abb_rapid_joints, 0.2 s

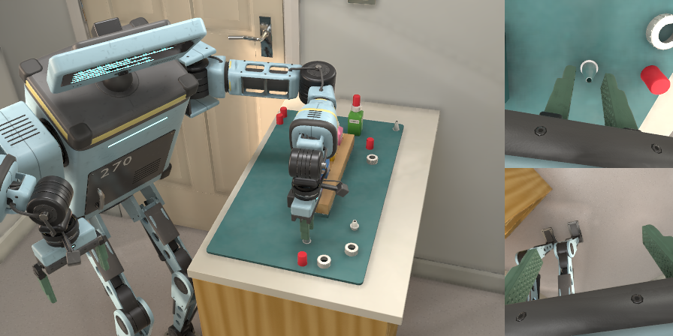R joints 9 126 25 128 117 -70 48, 384 -314 194, 0 0 -100, 0 -100 0, 110. L joints 115 45 -94 103 85 -84 86, 512 224 47, 0 1 -100, 47 -88 0, 29. Torso joints 380. Base. Camera 1263 -571 1074, -61 51 -60, 68 73 -6
T_ROB_R: MoveAbsJ [8.5,126.2,24.9,128.4,117.3,-69.8,47.9], vmax, fine, tool0;
T_ROB_R: g_MoveTo 110.0;
T_ROB_L: MoveAbsJ [115.1,45.0,-94.4,102.7,85.4,-83.8,86.1], vmax, fine, tool0;
T_ROB_L: g_MoveTo 29.3;
Set_torso [379.9];
Set_base [0.0,0.0,0.0];

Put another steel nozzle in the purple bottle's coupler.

T_ROB_R: MoveAbsJ [8.6,126.2,24.9,128.4,117.3,-69.8,47.9], vmax, fine, tool0;
T_ROB_L: MoveAbsJ [112.9,44.7,-95.0,102.1,83.4,-82.0,86.1], vmax, fine, tool0;
